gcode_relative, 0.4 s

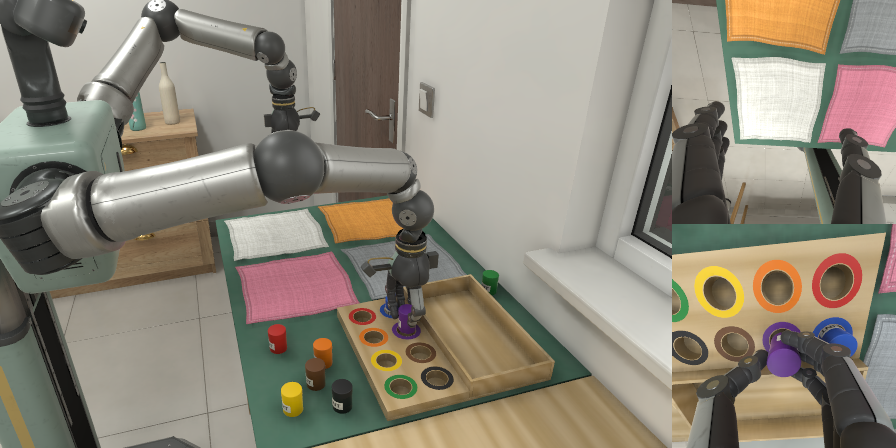R 655 -175 70, 0 1 -100, 0 100 1, 32, tips 0 -26 145, 23 6 146, 0 24 147, -23 10 147. L 520 356 227, 0 0 -100, 0 -100 0, 126, tips 0 76 145, 23 -74 147, 0 -74 147, -23 -74 147. Base. Camera 298 -966 721, 23 86 -46, 96 -27 -2

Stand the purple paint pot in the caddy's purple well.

T1 G91 G1 X-0.4 Y-1.4 Z-5.2 A0.0 B0.0 C0.0 S17.0
